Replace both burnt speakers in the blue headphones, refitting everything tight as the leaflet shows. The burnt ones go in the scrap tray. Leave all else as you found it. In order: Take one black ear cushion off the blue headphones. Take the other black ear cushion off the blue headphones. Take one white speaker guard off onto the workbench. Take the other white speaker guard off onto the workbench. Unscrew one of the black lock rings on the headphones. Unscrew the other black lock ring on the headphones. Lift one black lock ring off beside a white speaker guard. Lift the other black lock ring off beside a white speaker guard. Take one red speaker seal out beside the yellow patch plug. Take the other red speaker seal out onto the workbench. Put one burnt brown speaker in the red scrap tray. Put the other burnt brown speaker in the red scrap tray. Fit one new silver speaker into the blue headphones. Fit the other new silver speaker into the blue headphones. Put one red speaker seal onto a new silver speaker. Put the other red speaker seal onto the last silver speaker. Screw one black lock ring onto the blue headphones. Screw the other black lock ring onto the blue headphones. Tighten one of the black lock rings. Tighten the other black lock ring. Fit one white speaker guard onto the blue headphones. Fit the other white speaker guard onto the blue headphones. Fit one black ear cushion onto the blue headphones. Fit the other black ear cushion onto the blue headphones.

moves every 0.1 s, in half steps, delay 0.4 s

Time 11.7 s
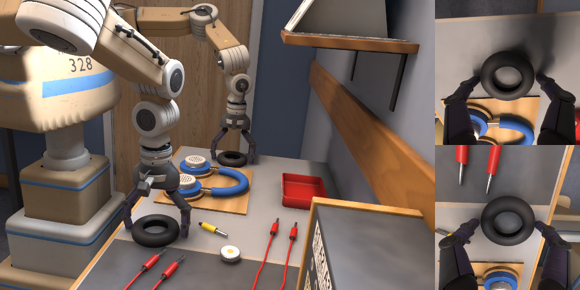C519 R477603404500600500401500516102t500440646i500558647e453501367 L520603507500600500599500484102t500560646i500441647e490503543

R523480598t500504500i500495500e545488586 L436480448t500495500i500504500
R523494607t500504500i500497500e545500595 L430492443t500496500i500504500
R520498604t500502500i500487499 L430496443t500503500i500506499
R520500607t500499500i500499500 L430500443t500491500i500524497
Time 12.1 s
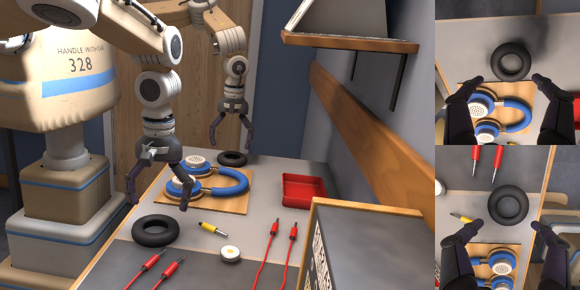C519 R478589410501600500401501516082t500450646i500549647e453492370 L516589504501600500599499484085t500551646i500450647e489494545

R518502600t500503500i500493500 L436504445t500498500i500501500
R514510579t500501500i500505500 L451510459t500489499i500510499
R511516555i500504500 L465514473t500502500i500489501
R505512530 L481510485t500503500
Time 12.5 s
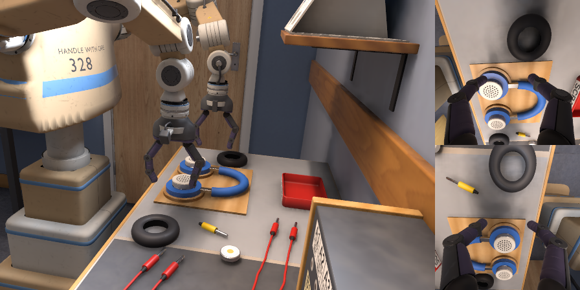C519 R483587431500600499401500516071t500455646i500542646e462491389 L503587492501600500599500484074t500546646i500456647e488493538

hold
L497498500
hold
hold
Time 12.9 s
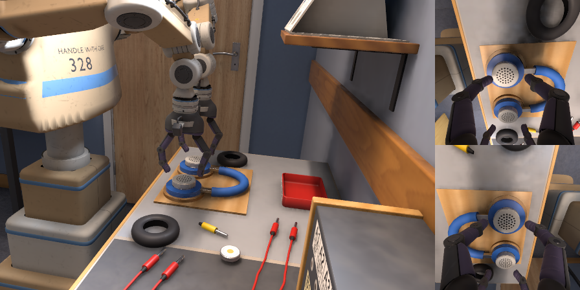C519 R486589448500600499401500516068t500456646i500541646e466494405 L493589483500600500599500484057t500539646i500466646e487495531

hold
R500512500 L497514500
R499526499 L496528502
R499530499 L494530500
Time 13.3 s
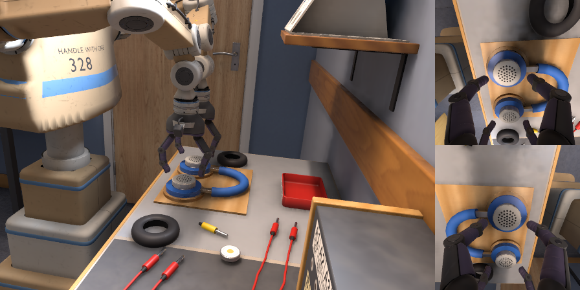C519 R486590449500600500401500516070t500456646i500543646e466495406 L492590482500600500599500484070t500544646i500457647e487495530

R497522500 L497522500
R497510500 L496512502
hold
hold
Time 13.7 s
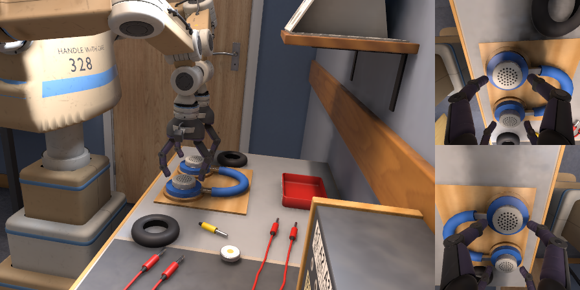C519 R487594449500600500401500516070t500456646i500543646e466497406 L492594482500600500599500484070t500544646i500457647e487498530

Rt500506500i500494500 Lt500494500i500506500
Rt500512500i500488500 Lt500488500i500512500
Rt500512500i500488500 Lt500488500i500512500
Rt500504500i500497500 Lt500496500i500503500
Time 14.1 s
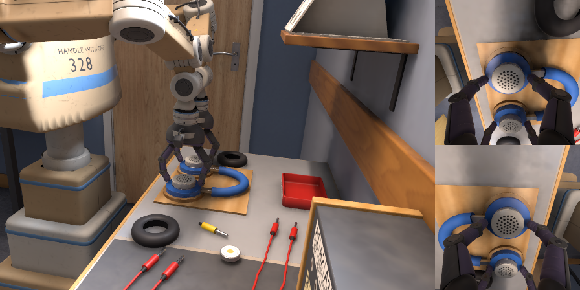C519 R487596449500600500401500516070t500456646i500543646e467499406 L491596482500600500599500484070t500544646i500457647e487500529

Rt500512497i500481496 Lt500491498i500513497
Rt500525492i500462487 L497498500t500478494i500532490
Rt500535487i500450478 Lt500465487i500548478
hold
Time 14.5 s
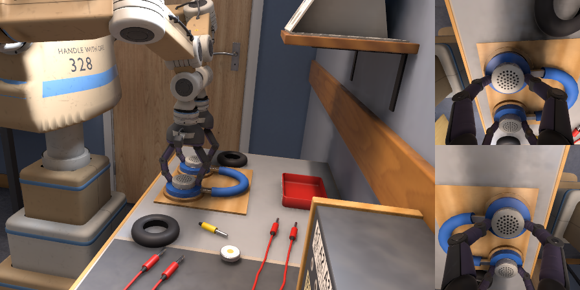C519 R487596449500600500401500516054t500465646i500536646e467499406 L492596482500600500599500484055t500537646i500465647e487500529

Rt500536486i500450476 Lt500463486i500550477
hold
hold
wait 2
R496496502
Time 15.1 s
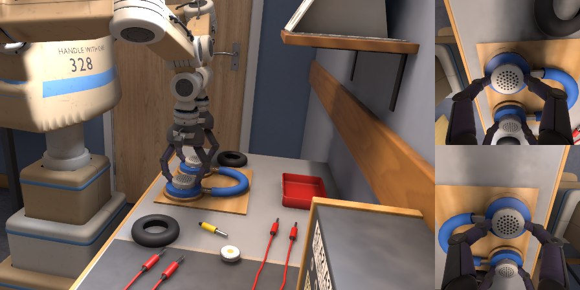C519 R487596449500600500401500517052t500466646i500535646e467499406 L492596482500600500599500484052t500535646i500466646e487500529

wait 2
L497502500
L497508500
R497494500 L497508500
R497490500
R497492500
R497494500
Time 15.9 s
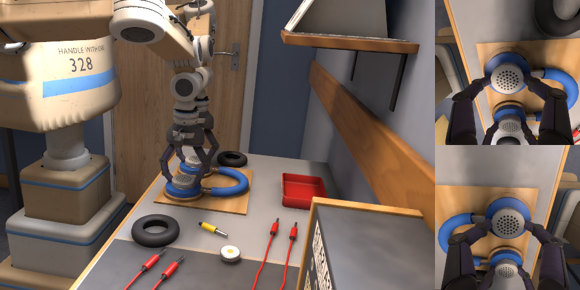C519 R487596449500600500401500517052t500466645i500535646e467499406 L492596482500600500599500484052t500534646i500466646e487500529

R497502500 L496500502
R497510500 L496494502
R497510500 L496492502
L496490502
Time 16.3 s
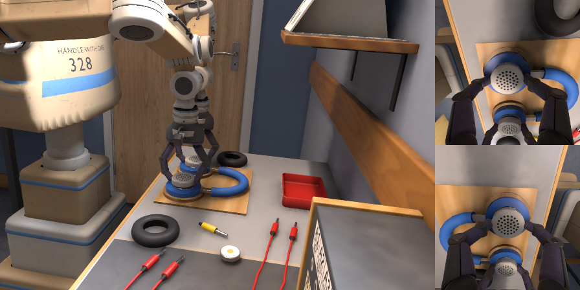C519 R486595449500600500401500516052t500466645i500535646e467499406 L492597482500600500599500484052t500534645i500466646e487500529

L497490500
L497492500
hold
hold
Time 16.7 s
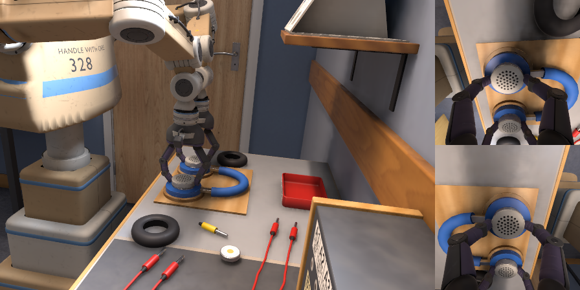C519 R487596449500600500401500516052t500466645i500535646e467499406 L492596482500600500599500484052t500534645i500466646e487500529

hold
R497484500 L497484500e497486497
R496466496 L497474506
R482458472 L497468533
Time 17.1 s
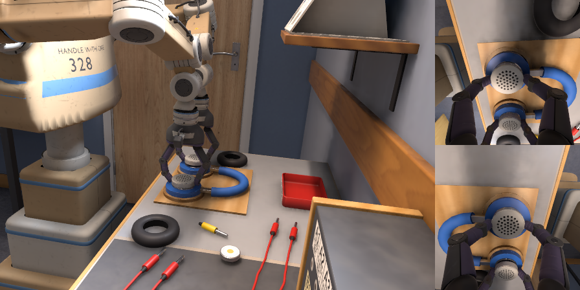C519 R487596449500600500401500516052t500466645i500535646e467499406 L492595482500600500599500484052t500534645i500466646e487499529

R469466446 L495472564
R460480426e482478423 L495480586
R457494421e479488423 L496494595
R460514426e481504430 L496514592
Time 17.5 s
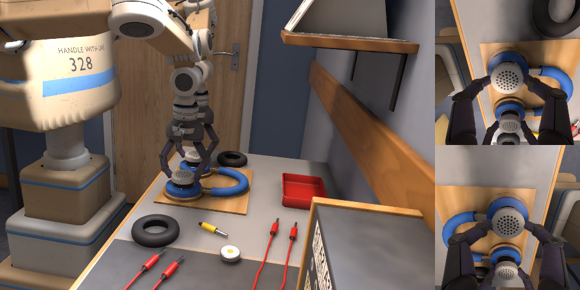C519 R486592448500600500401500516052t500466645i500535646e466497406 L491592483500600500599500484052t500534645i500466646e487497530

R466532434 L495532581
R478556460 L496556551
R490568485 L498570520
R497552497 L497554503
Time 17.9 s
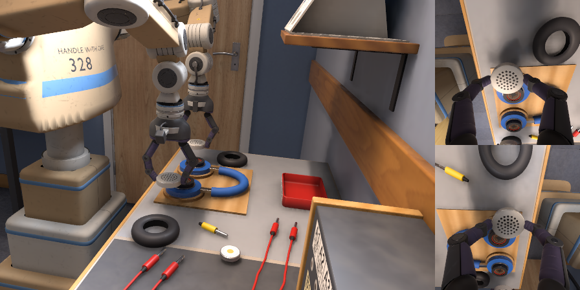C519 R478589433501600500401501516052t500466645i500535646e463493391 L491589501501600499599499484052t500534645i500466646e489493546

R497526500t500527492i500460486 L497526500t500473492i500540485
R497508500t500509498i500485497 L497506500t500491498i500515497
Rt500499500i500501500 Lt500501500i500499500
Rt500497500i500503500 Lt500503500i500497500
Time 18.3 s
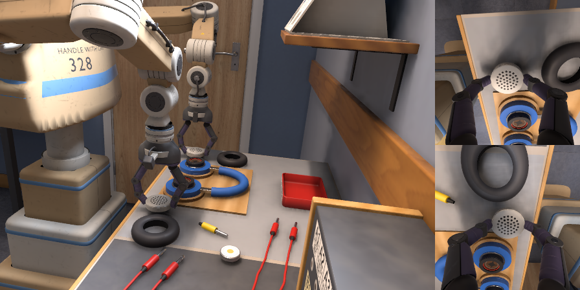C519 R475601426500600500401500516052t500466645i500535646e462500383 L490602510500600500599500484052t500534645i500466646e490501555

Rt500496500i500504500 Lt500504500i500495500
hold
hold
Ri500502500
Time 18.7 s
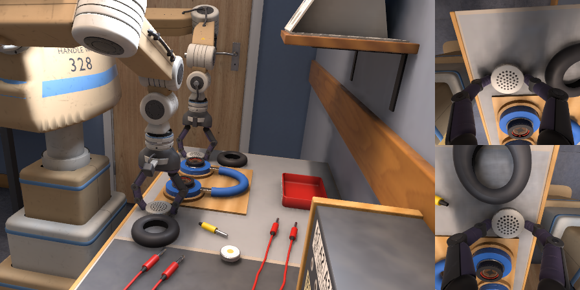C519 R475604426500600500401500516056t500464645i500537646e462503384 L490604510500600500599500484056t500537646i500464646e490503554

Ri500502500 Li500497500
Ri500501500
Li500497501
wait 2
Rt500499500
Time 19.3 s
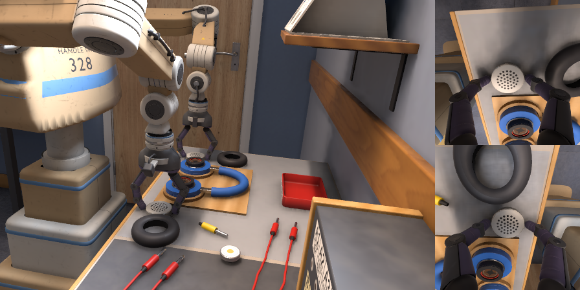C519 R475604426500600500401500516062t500461645i500540646e462503384 L490604510500600500599500484063t500540645i500460646e490503554

hold
R499498501
Li500499500
Ri500499500
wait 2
R497460500 L497460500
R499424501500506500500t500501500 L498424496500506500500i500499500e493444504
R502420507500538500500t500500501 L498416482500536500500i500501500e491434492
R506448517500572500500 L499440466500570500500e492450471
R512468528500588500500 L501464449500588500500
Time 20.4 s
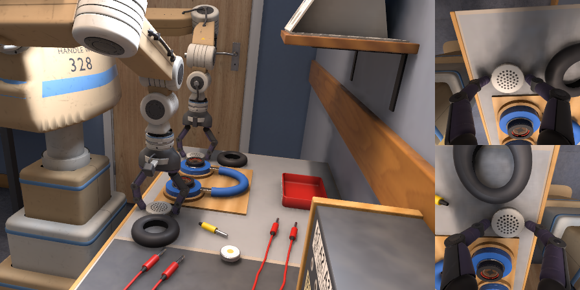C519 R475603426500600500401500516063t500460645i500540646e462503384 L490603510500600500599500484063t500540645i500460647e490503554

R518478536500594500500 L504478435500592500500
R520488540501594501500e514504538 L501492432500590500500t500500501
R520492543501596501500e513494545 L499496431500590500500
R520494543500594500500e513498548 L498502435499590499500
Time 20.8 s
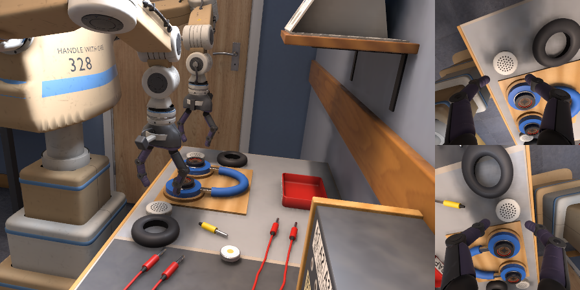C519 R476590428501600500413501548063t500460646i500540646e461495383 L491589505500600500588500453063t500540645i500460647e488492552

R520496543499594499500e513508545 L500506442499592499500
R520500543500594500500e511510544 L500510456499594499500
R518504539501596499500e508506541 L499512472499586499500
R515504534501594499500e507510534 L498506487499554499500
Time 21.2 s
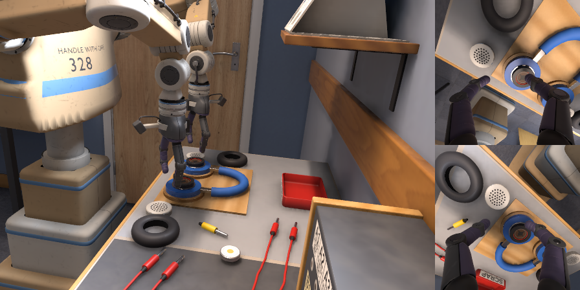C519 R480588437500600500462500592063t500460646i500540646e463494391 L491588491499600501542501409063t500540646i500460647e487489538

R511506527500592500500e505510530
R506508520500592500500e504510525 L499498501500504500500
R505508513500588497500
R500506506500558497500
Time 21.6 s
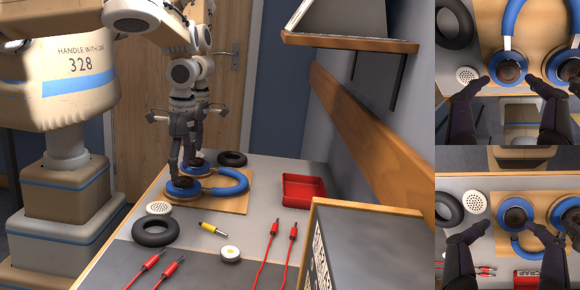C519 R485588445500600500529500596063t500460646i500540646e465495400 L492590482500600500481500402063t500540646i500460647e484489527

hold
R497498500
hold
hold
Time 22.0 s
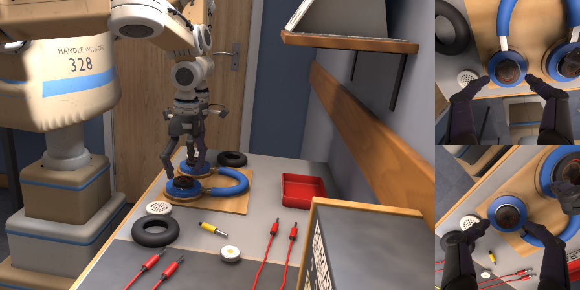C519 R487590449500600500580500561063t500460646i500540646e466497405 L492590482500600500477500403063t500540646i500460647e484488526

hold
R500510500 L499512501
R499522499 L499524501
R499526499 L499526501
R499520499 L499520501
R497514500 L499514501499500499500
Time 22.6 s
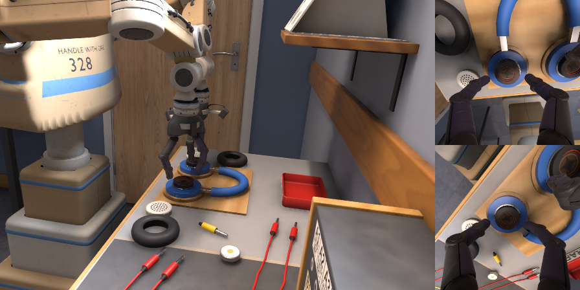C519 R486591449500600500582500557063t500460646i500540646e466498405 L492590482500600500477500403063t500540646i500460647e484488527

R496508502 L497510500
R497504500
hold
Ri500500501
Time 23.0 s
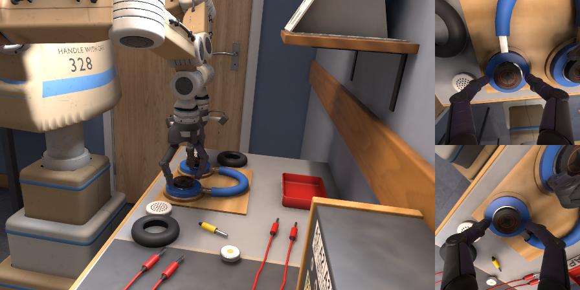C519 R487596448500600500582500557063t500460646i500540646e467502405 L492596482500600500477500403063t500540646i500460647e485492526

hold
R497500500t500506500i500494501 Lt500494499i500506500
R497498500t500506499i500492499 L499498501i500509499
R497496500t500520495i500471493 L497496500t500480496i500529494
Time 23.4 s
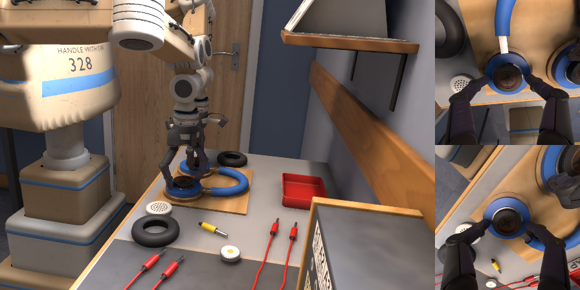C519 R487597449500600500582500557062t500460646i500539646e467503405 L492597482500600500477500403063t500540646i500460646e485493526

R497496500t500528491i500459485 L497496500t500469490i500546483
Rt500524493i500466488 Lt500467487i500545479
Rt500528491i500463486 Lt500465486i500547477
Rt500528491i500462485 Lt500465486
Rt500529490i500461484
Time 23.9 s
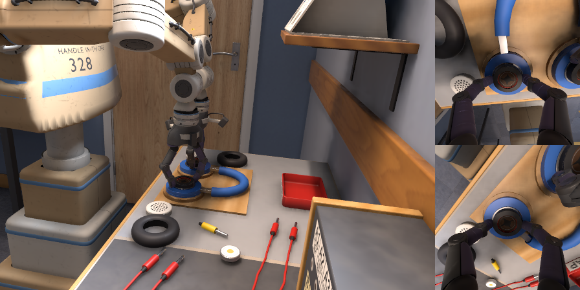C519 R487597448500600500582500557047t500467645i500531645e467503405 L492597482500600500477500403047t500532645i500469645e485493526

Ri500459483
R499496501500494500500 L497496500500492500500
R499496501500458500500t500531489i500457482 L497496500500456500500
R496498502500418500500i500456481e497482511 L497496500500416500500
R493498502501394501500t500531488i500455479 L497496500499394499500
R493496502499388501500 L497496500499390499500
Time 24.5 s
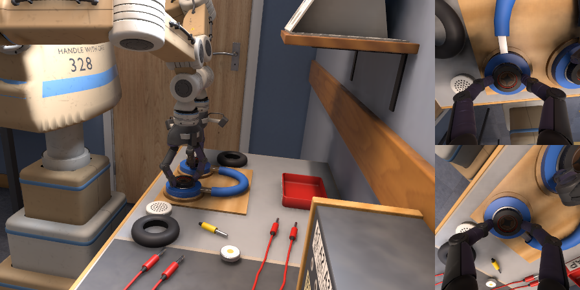C519 R487597448500600500582500557046t500469645i500531645e467503405 L492597482500600500477500403045t500531645i500469645e485493526

R496496502499390501500t500533487i500453478 L497496500499392501500e506520508
R496498502499390501500 L499496501499390501500
R496498499500392500500e496476516 L497496500500392500500
R496498499500392500500 L497496500501392499500
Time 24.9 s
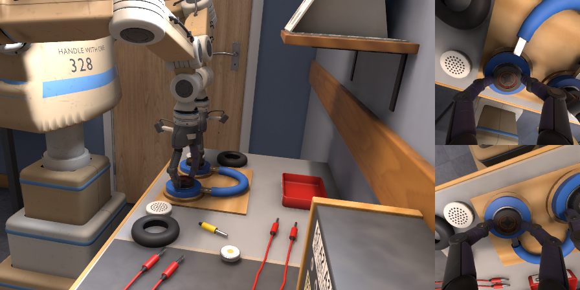C519 R487596449500600501538499592045t500469645i500531645e467499406 L492597482501600500534500406045t500531645i500469645e486496527

R496496499500390500500 L497496500500390500500
R496496499499392499500 L499496501499394499500e503510506
R496496499499392499500e497492511 L499496501500394500500
R497496497499392499500e500504503 L496496502500392500500e499498499
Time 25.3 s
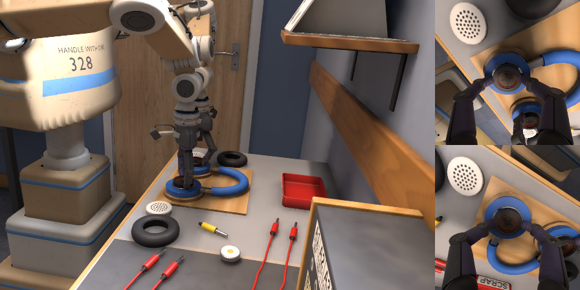C519 R487597449500600501462500592045t500469645i500531645e466495409 L492597482500600500590500457045t500531645i500469645e487500529

R497498497499392501500e500504500 L496498502500392500500
R498496496499392499500e500500503 L497496500500394500500e499494499
R497496497499392499500e501504499 L499498501501392501500e498498496
R497494497499394499500 L499496501501392501500e501496496
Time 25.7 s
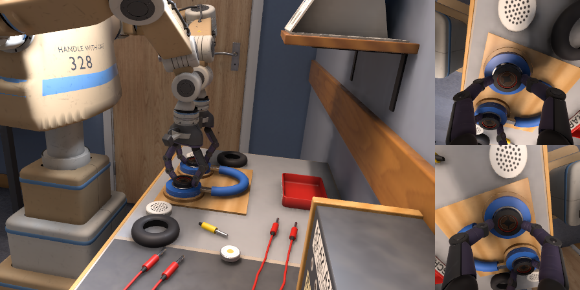C519 R487597449500600501408500539045t500469645i500531646e465491411 L492597482500600500595500533045t500531645i500469645e488503530

R498496496500392500500e501504499 L499496501501392499500e499500499
R500496497500390500500 L497496503501392499500e500498497
R500496497501390499500e501504496 L497498500500392500500e500502500
R499496499500394497500t500526491i500463485 L499498501500394500500t500474491i500538485e503506500
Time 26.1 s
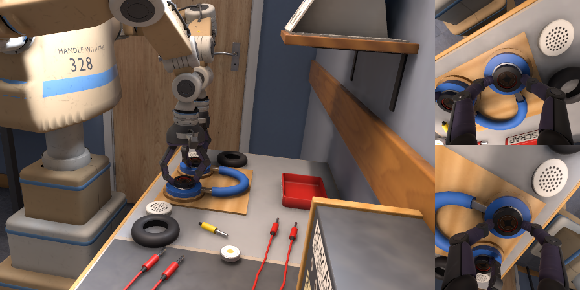C519 R486596449500600500407500464045t500469645i500531646e465491411 L492596482500600500545500589045t500531645i500469645e488503530

R497496497499394499500t500509498i500486497e501506496 L499496501500392500500t500491498i500514497
R499494499500398500500t500499500i500501500 L499496501500398500500t500501500i500499500e501508501
R499496499500436500500t500497500i500503500 L497498500500434500500t500503500i500497500
R497496500501482499500t500497500i500503500e501508496 L497498500500482500500t500503500i500497500
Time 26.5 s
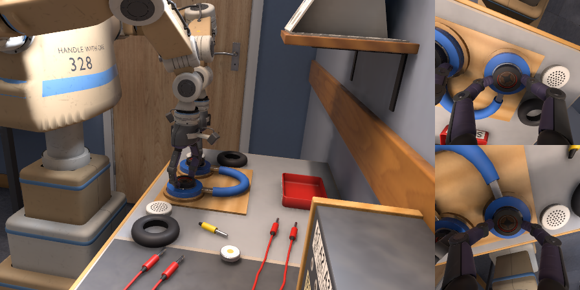C519 R487597449500600500459500409045t500469645i500531645e465491412 L492597482500600500470500596045t500531645i500469645e488503530

R497498500501542499500i500502500 L497496500500542500500e496484493
R499498499500588500500 L497496500500588500500
R499496499500608500500i500501500 L497496500500608500500t500501500
R497498500500612500500t500499500i500502500 L497498500500612500500t500501500
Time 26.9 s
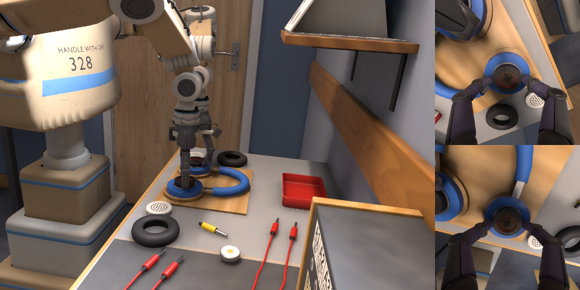C519 R487596449500600499515499401051t500466645i500533646e465490412 L492596483500600500423500564051t500533645i500466646e488504531

R499498501500614500500 L500496500500614500500t500502501
R499498501500614500500 L497498500500614500500i500499501
R497498500500614500500i500501501 L497498500500614500500e493478487
R497498500500614500500e500518497 L497498500500614500500
